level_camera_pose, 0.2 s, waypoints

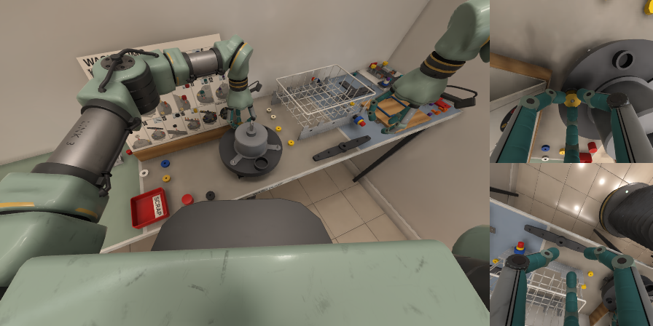R 412 345 359, 0 100 1, -96 0 -27, 45, tips 0 -30 147, 26 15 146, -26 15 146. L -17 460 470, 2 100 -8, 94 -5 -33, 18, tips 0 18 144, 11 -11 143, -17 -8 144. Base. Camera 556, 0 85 53, 100 0 0
R603586340500600501404500473045t500500500i500500500m500500500 L496615368502600492594495467018t500500500i500500500m500500500 B500500500

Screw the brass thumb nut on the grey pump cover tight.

R603586340500600500404500473044 L496615367503600492592494461037t499464471i467533457m545520453 B500499500
